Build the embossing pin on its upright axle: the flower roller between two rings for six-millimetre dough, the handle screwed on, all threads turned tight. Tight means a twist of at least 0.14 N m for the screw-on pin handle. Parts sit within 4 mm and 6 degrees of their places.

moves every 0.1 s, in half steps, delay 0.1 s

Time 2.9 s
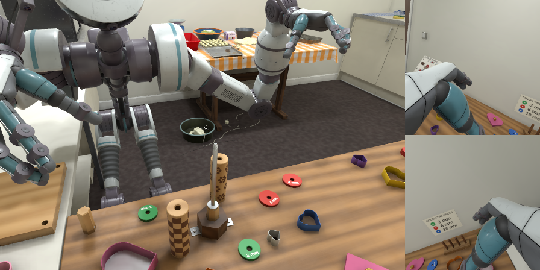C531 R449555330576564490489497401119t521486652i530630654m506630655e318588345 L578547434481558421415530543119t521513652i530370654m506370654e564633527

hold
Li499500500m500502500
Li497500500m500524498
Li494500500m500554482
Li493500499m502565454
Lm503546449
Lm502519465
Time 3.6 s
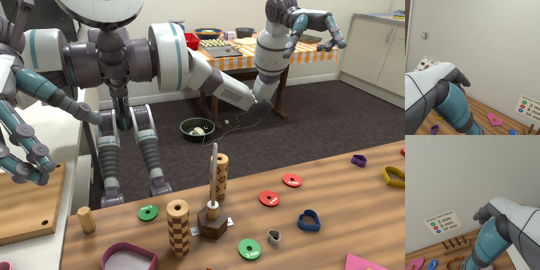C531 R449555330576564489489497401119t521486652i530630654m506630655e318588345 L578547434481558421415530543089t521514652i523373654m507436621e564633527

hold
Lm500501493
Lm500500495
R500496500e506508499 L500496500m500500496
R499484502e521512497 L499484502e499486502
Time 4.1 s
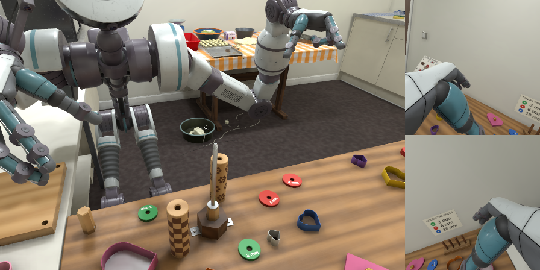C531 R449555330576564489489496401119t521486652i530630654m506630655e318588345 L578547434481558421415530543083t521514652i522374654m508446594e564633527

R499470502e530506497 L499470502e501472503
R499458502e531496500 L499460502e501460503
R499450502e532486498 L499450502e505452503
R500444500498500499500e533480497 L500444500498500499500e508446503
R501454498e523480500 L500454500e503456502
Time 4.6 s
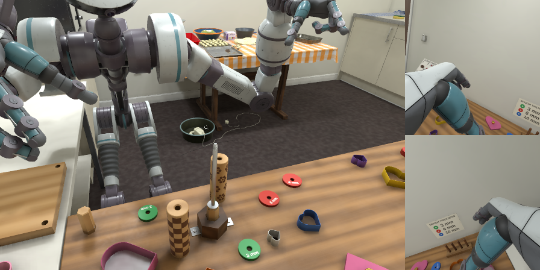C531 R449544331576564490489496401119t521486652i530630654m506630655e325588344 L578536435481558421415530543083t521514652i522374654m508446593e565624527

R503462499e518478502 L500462500500500500500e500462500
R500464500e515476502 L500462500e500462500
R500460500e517474503 L500460500e503460499
R500460500e517476503 L500460500e501462498
R500458500e517474503 L500460500e501460498
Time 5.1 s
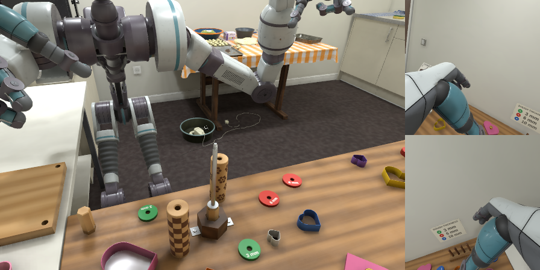C531 R449533330577563489489496401119t521486652i530630654m506630655e331582345 L578525435481558421415530543083t521514652i522374654m508446593e566612528

R500460500e517474503 L500460500e501460498
R500460500e520476503 L500460500e503460499
R501464498e520480503 L501462498e501462498
R501470498e519486507 L501468498e498466499
R501480498e517492511 L501478498e492476497
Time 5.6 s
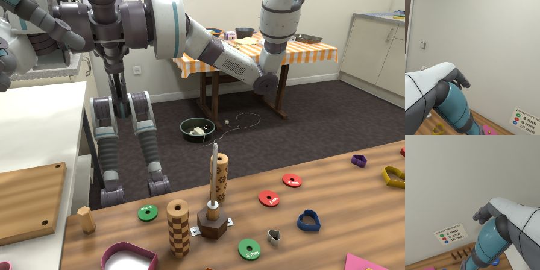C531 R449522330576564489490496401119t521486652i530630654m506630655e335576346 L578514435481558421415530543083t521514652i522374654m508446593e567601527

R499494497502502501500e518506509 L501490498502500501500e495488497
Re517510503
R503500499500500500500
L500500500
hold
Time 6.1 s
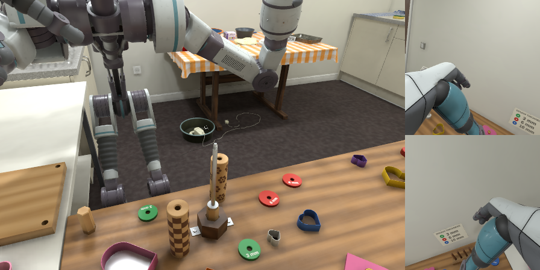C531 R449521330576564490489497401119t521486652i530630654m506630655e339576347 L578513434480558421415529543083t521514652i522374654m508446593e566598527

Lt500499500i500501500
L498510496t500496501i500505500
R498500499 L496528488502502501500t500493501i500507500
L493550477505502503500t500491501i500506499
L489568469508504503500t500490500i500506498
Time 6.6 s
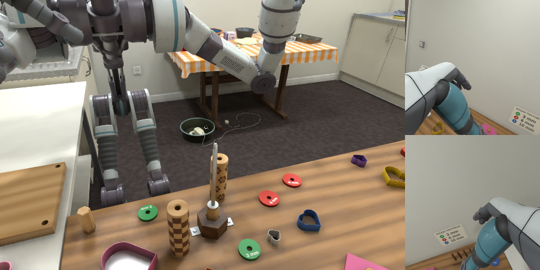C531 R449521330576564489489497401119t521486652i530630654m506630655e339576347 L577517433480559422415528544073t522508653i522384656m508446593e564600527

L487582464508506503500t499490500i499507499
L488590462507504504500t500489500i500508500
L490592463508504505500t500489500i500510496
L490590463510506504500t501490498i501510490
L491590461510506504500t501490491i500505493
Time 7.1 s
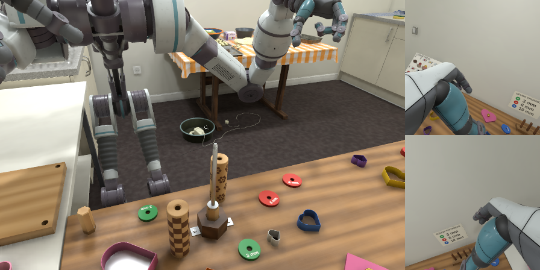C531 R449521330576564489489496401119t521486652i530630654m506630655e339576347 L574541423474564428416522550048t521491653i522398652m508446593e554612529

L491592461507504504500t501493491i501503493
L489592460507504504500t500498495
L489590460508504503500t500498495
L488590459510504504500t500497497i500501500m500500499
L485590460508504505500t500499497i500499500m501500500
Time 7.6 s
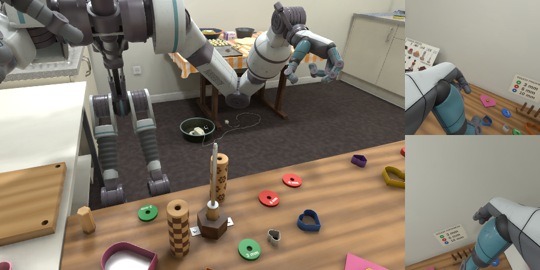C531 R449521330576564489489496401119t521486652i530630654m506630655e339576347 L570566413468568434418515555036t523481643i523403643m508446593e542621532

L485590460507504504500m501500500
L485590460508504503500i500500499m500500501e464528497
L483588459508504503500e468526494
L481588458507504504500
L479588458507504504500
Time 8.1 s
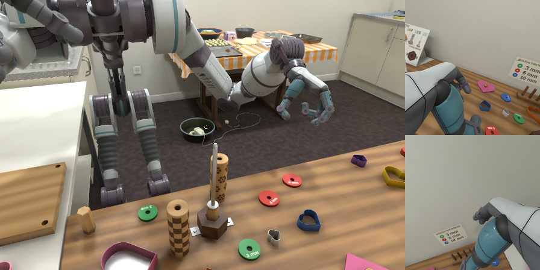C531 R449521330576564489489496401119t521486652i530630654m506630655e339576347 L565591402463572441420507559036t523481641i523404642m509446593e533628532

L477588457508502503500
L479582458506502501500
R500500500 L479576461505504503500
L482558468503502502500
L486540477503500502500
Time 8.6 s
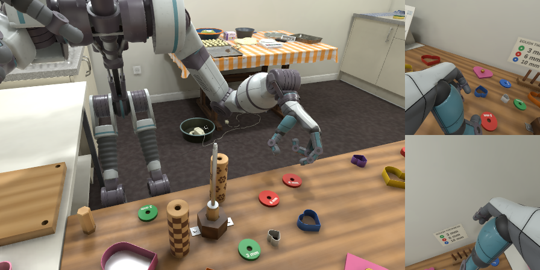C531 R449521330576564489489496401119t521486652i530630654m506630655e339576347 L559613391459574447422501562036t523481641i523404642m509446593e527633530

L491518488
hold
hold
L493512493
L482524479501502498500
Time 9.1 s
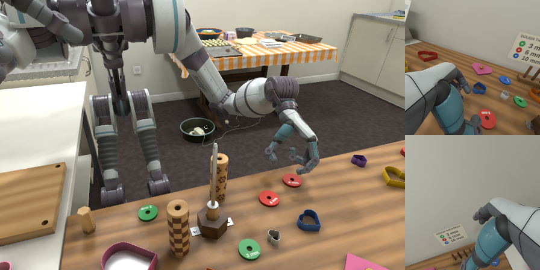C531 R449521330576564489489496401119t521486652i530630654m506630655e339576347 L558617389458574447422500562036t523481641i523404642m509446593e526634528

L472538466
L467546458e470526472
L469550462
L475546468
L482540479
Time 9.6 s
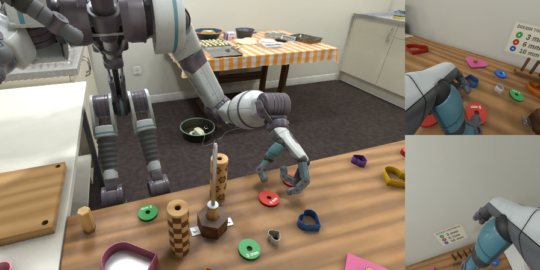C531 R449521330576564489489497401119t521486652i530630654m506630655e339576347 L550628380458575448422500563036t523481641i523404642m509446593e520639523

L489530488
L496518495
hold
L500500500
hold
L500500500
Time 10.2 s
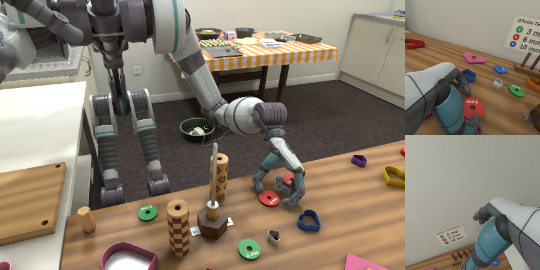C531 R449521330576564489489496401119t521486652i530630654m506630655e339576347 L548634377458575448422500563036t523481641i523404642m509446593e516641522

L500502500
L499506497
L499508497501500503500
L500508500
L500508500
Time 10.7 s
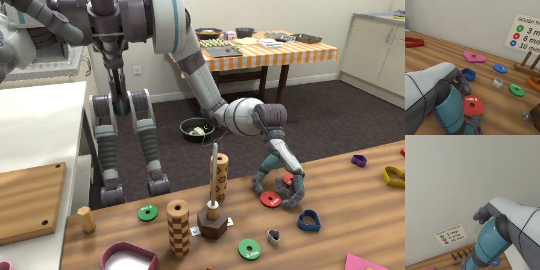C531 R449521330576564489489496401119t521486652i530630654m506630655e339576347 L547635377457574448422499563036t523481641i523404642m509446593e516641521

L500508500
L500500500
Li499499501
hold
hold
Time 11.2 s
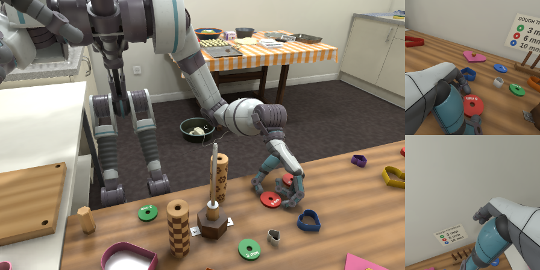C531 R449521330576564489489497401119t521486652i530630654m506630655e339576347 L548635377457574448422499563036t523481641i523404642m509446593e516641522

Li500499500
hold
Lt501498496i501501497
L499500497t501495492i501504493
L500500496499498497500t501495493i501505493
L500500496t501496496i501504496
L498500496500500500500t501497499i501504499
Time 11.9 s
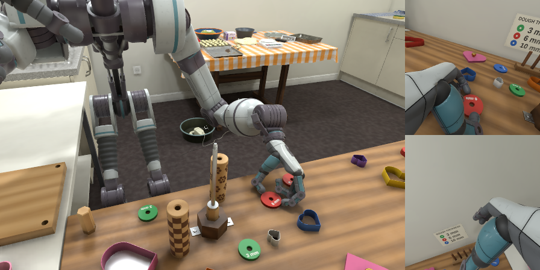C531 R449521330576564489489496401119t521486652i530630654m506630655e339576347 L548636376458574448422500563029t524476634i524408636m509446593e515641521

L499500497t500499501i501503499m500500499
L501498498t500494501i501508498m500500496
L500494500t500489499i502512496
L500488500t500487497i501512496m500500496
L500478500t501486495i502512496m500500496
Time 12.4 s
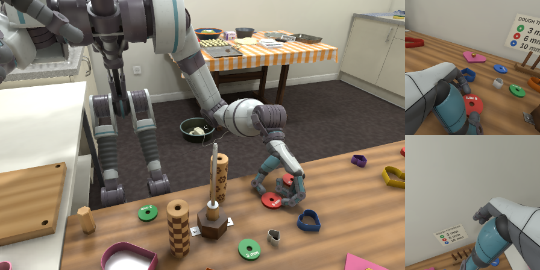C531 R449521330576564489489496401119t521486652i530630654m506630655e339576347 L548635376458575448422500563029t524477636i525409635m509446590e516641521

L500474500m500500496
L500474500m500500496
L500478500m500500496
hold
Lm500500496
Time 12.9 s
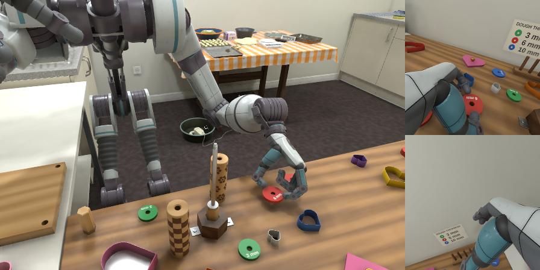C531 R449521330576564489489496401119t521486652i530630654m506630655e339576347 L548629376458574448422500563029t524476635i525409635m509446584e518641519

L499500502
hold
L500498500500502500500m500499498
L497490498500506500500
L493478496500512500500
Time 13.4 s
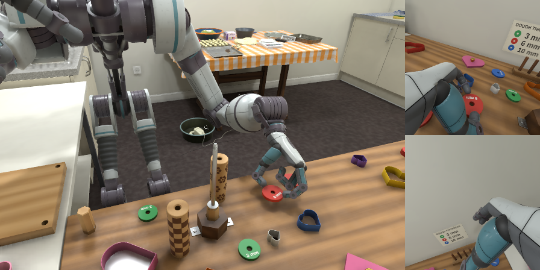C531 R449521330576564489489496401119t521486652i530630654m506630655e339576347 L547628376458574448422500563029t524476635i525409635m509445579e519641519

L488462493500520500500
L485450490500528500500
L481444486500532500500
L476444485500534500500
L473442483500536500500
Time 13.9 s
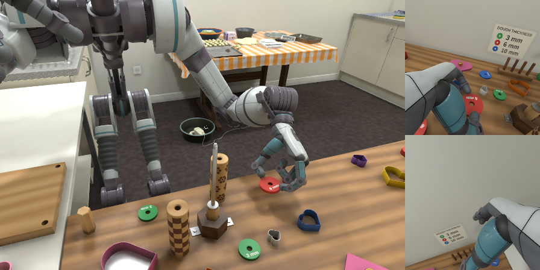C531 R449521330576564489489496401119t521486652i530630654m506630655e339576347 L543618374449575458436500577029t524476635i525409635m509445578e533634516

L471442482499536502500
L469442478499534502500e554468447
L467444477500534500500e549470441
L465446476500534500500e546468437
L464446478501534503500e544468433
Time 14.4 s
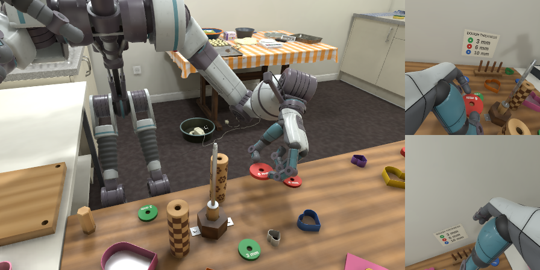C531 R449521330576564489489496401119t521486652i530630654m506630655e339576347 L535603370438575476464501593029t524476635i525409635m509445578e549625503

L464446475501534503500e540468428
L465444473500534500500e534468422
L466446474500532500500
L470454477499528502500
L477466483499522502500
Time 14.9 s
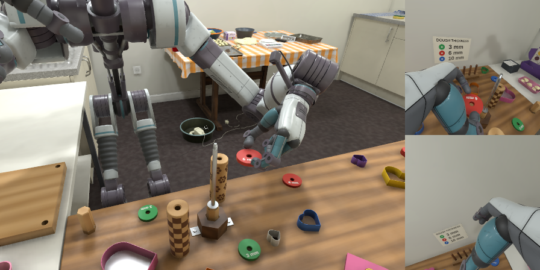C531 R449521330576564489489496401119t521486652i530630654m506630655e339576347 L525588364434575497495500600029t524476635i525409635m509445578e559616484

L486478489500514500500
L493488496500506500500
hold
L500500500
hold
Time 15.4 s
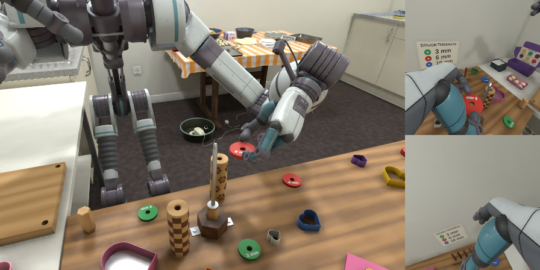C531 R449521330576564489489496401119t521486652i530630654m506630655e339576347 L521583362433575504507500600029t524476635i525409635m509445578e561612475

hold
L501498498
L501484491
L499468483
L492450471
L483440466
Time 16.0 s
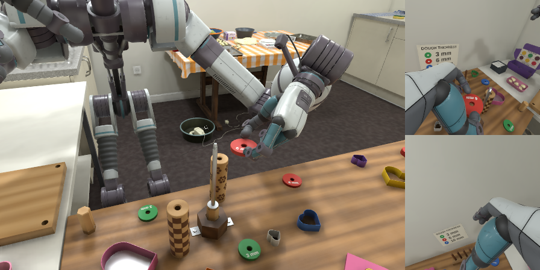C531 R449521330576564489489496401119t521486652i530630654m506630655e339576347 L521578359433574504506500600029t524476635i525409635m509445578e562611472

L482448472
L484464481t501486495i501512497
L491482492
L497494498
hold
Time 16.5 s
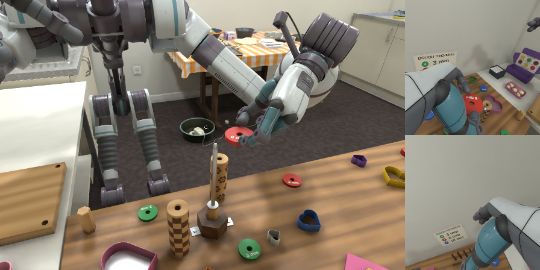C531 R449521330576564489489496401119t521486652i530630654m506630655e339576347 L517568353433575504507500600029t525475635i525408636m509445578e564605461

hold
L486500500e492508495
L470500503
L457502504
L455504505
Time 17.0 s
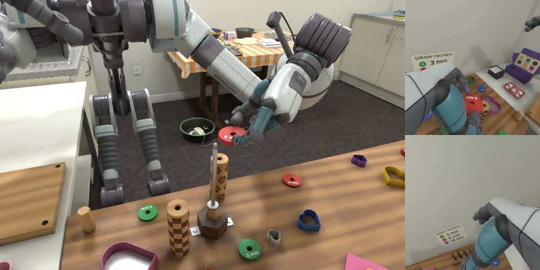C531 R449521330576564489489497401119t521486652i530630654m506630655e339576347 L513568354433574504506500600029t525475634i525408636m509445578e562606460

L465510504
L478514501
L490510501
hold
hold
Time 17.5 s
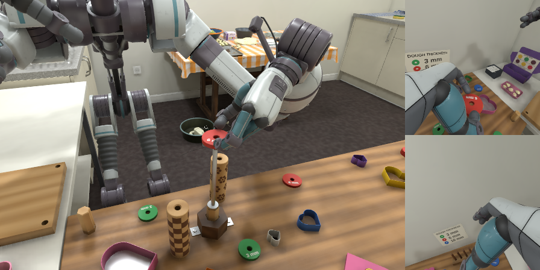C531 R449521330576564489489497401119t521486652i530630654m506630655e339576347 L506571354433574504506500600029t525475634i525408636m509445578e560609460

hold
L500502500502500501500
L498506499
L499508497
L501508498
L500510500
L499510502
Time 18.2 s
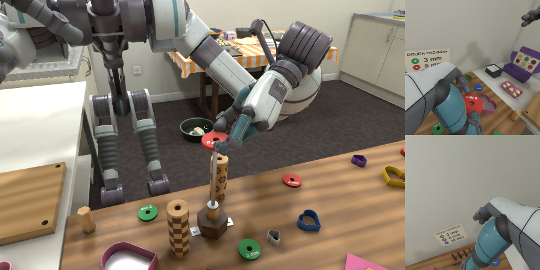C531 R449521330576564489489497401119t521486652i530630654m506630655e339576347 L506572354433574505506499600029t525475634i525408636m509445578e560609460

L500510500
L500510500
L500512500
L500512500t499487496
L500508500
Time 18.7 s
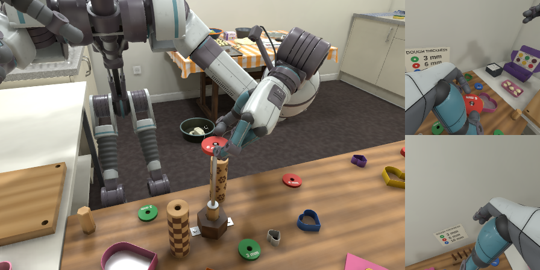C531 R449521330576564489489497401119t521486652i530630654m506630655e339576347 L506575354433574505507500600029t525475634i525408636m509445578e559611462

hold
hold
L500516500
L500534500
L501558498
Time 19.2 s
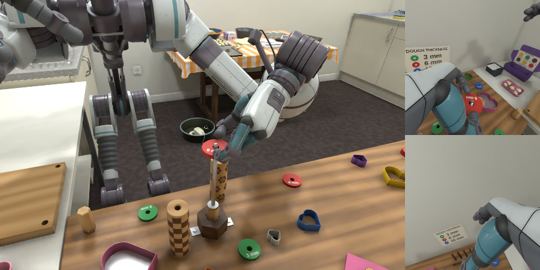C531 R449521330576564489489496401119t521486652i530630654m506630655e339576347 L506577354433574505506500600029t524475634i525408636m509445578e559612463

L501576498e477536533
L498586499
L498588499
L500586500498500499500
L500582500
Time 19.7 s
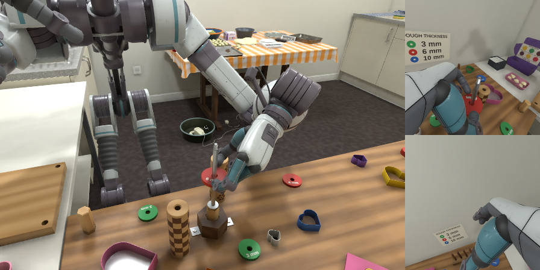C531 R449521330576564489489497401119t521486652i530630654m506630655e339576347 L506597354433574505507500600029t523475634i525408636m509445578e553620472

L500564500
L501546498
L501532498
L500524500
hold
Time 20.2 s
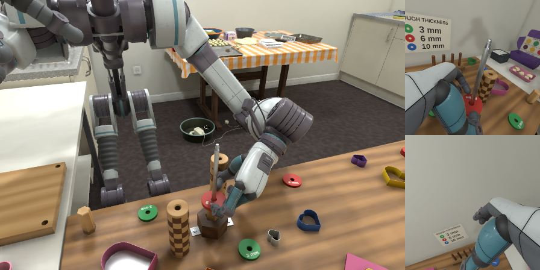C531 R449521330576564489489496401119t521486652i530630654m506630655e339576347 L506613354433574504507500600029t523475634i525408636m509445578e549625479

hold
L500500500
hold
Lt501490497i502511497
L503496499t500497499i500504499
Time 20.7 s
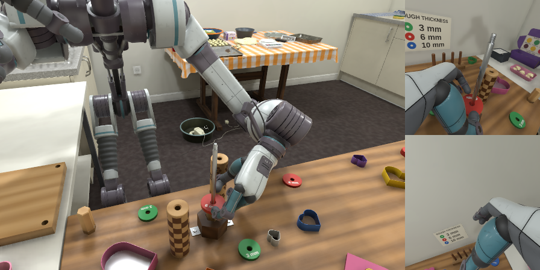C531 R449521330576564489489496401119t521486652i530630654m506630655e339576347 L506615354433574504507500600029t523475634i525408636m509445578e549625480

L506492499t500500501i500500501
L508490498t499501502i499499502
L510490499t498501503i500498503
L509490501t498504506i498496506m500501505
L512490500t497507511i498496509m500500507
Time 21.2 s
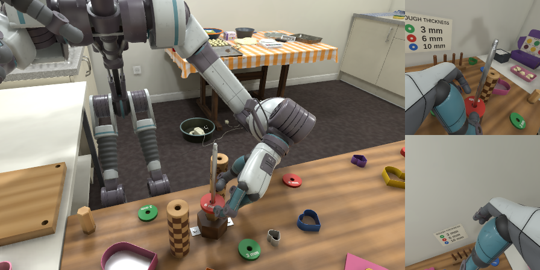C531 R449521330576564489489496401119t521486652i530630654m506630655e339576347 L508613354433574504507500600031t522477637i524406639m509445579e550624479

L522488499t499508513i498494513m500500507
L534484498t501507511m500500508e509492494
L547464496t503504506m500500507
L549440497t502503502i500497502m500500505
L537420497t502502500
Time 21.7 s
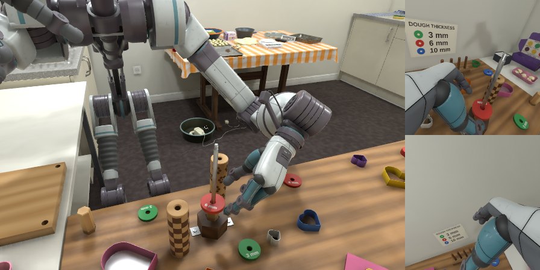C531 R449521330576564489489496401119t521486652i530630654m506630655e339576347 L516606353433574504506500600045t523487653i522398654m509445591e553622477

L519418500t501501500
L509434501t498500500
L504456500
L503478499
hold
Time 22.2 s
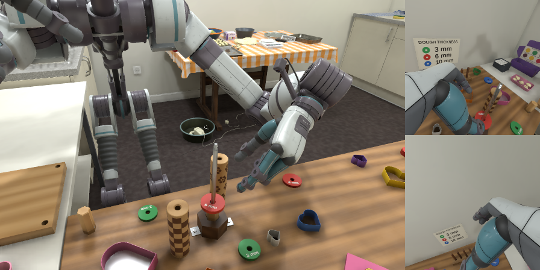C531 R449521330576564489489496401119t521486652i530630654m506630655e339576347 L521589353433574504507500600048t522488653i522395655m509445592e560613471

hold
hold
hold
hold
hold
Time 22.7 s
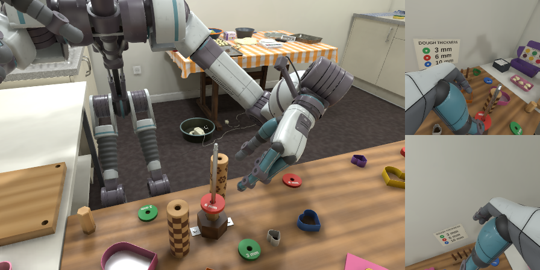C531 R449521330576564489489496401119t521486652i530630654m506630655e339576347 L521589353433574504507500600047t521488653i522395655m509445592e560613471

hold
hold
hold
Lt500501500i500498500m500500502
Lt500508501i502491501m499499518
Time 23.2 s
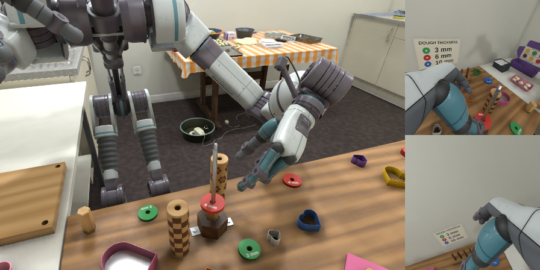C531 R449521330576564489489496401119t521486652i530630654m506630655e339576347 L521589353433574504507500600048t521488653i522395655m509445592e560613471

Lt500517501i505482501m498478546
Lt500520499i507481499m497441555
Lt500516497i506487498m498431538
Li503494498m500449513
Lm500479501
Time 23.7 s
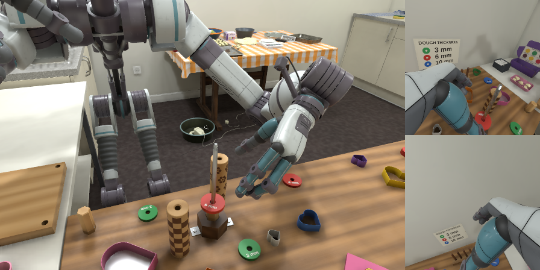C531 R449521330576564489489496401119t521486652i530630654m506630655e339576347 L521589353433574504507500600113t521511652i529373654m505383655e560613471

Lm500493500
Lt500498501i500501501m500500499
L506502509500496500500t500491501i500507501m500504499
L516506524500490500500t500487501i500511501m500508500
L531516545500482500500t500487500i500512500m500510500e496514571
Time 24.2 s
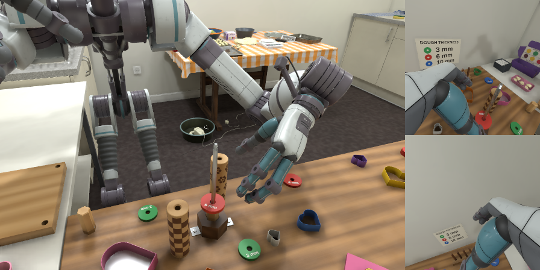C531 R449521330576564489489497401119t521486652i530630654m506630655e339576347 L522590354433574503504500600111t521507653i529376655m506374654e560613472

L542526564500472500500t500489500i501510500m500511500e490520600
L537534577500468500500t500490500i501510500m500510500e461546608
L523542585500466500500t500490500i500510500m500510500e435564604
L504546585500466500500i500510500m500510500e426558607
L483546581500468500500t500495500i500505500m500510500e424546611
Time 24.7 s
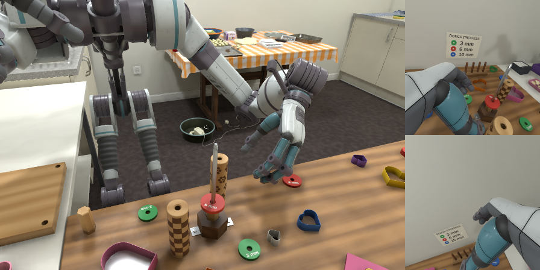C531 R449521330576564490489497401119t521486652i530630654m506630655e339576347 L530598373435574484476501597076t521489653i530394655m506391654e552623496

L474538569502472501500t500496500i500504500m500505500e439524601
L477530549502480501500t500499500i500501500m500499500e462508580
L486518527501490498500t500494500i500505500m500501500
Lt500499500i500501500
L498502499502500501500t500497500i500502500
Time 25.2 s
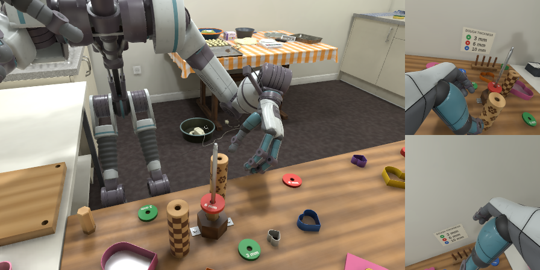C531 R449520330576564489489496401119t521486652i530630654m506630655e339576347 L526605386439574471458501591064t521483653i530401655m506398654e538629520

Lt500501500i500499500m500502500
hold
L489504498
L475510491
L460514485t500499500i500501500
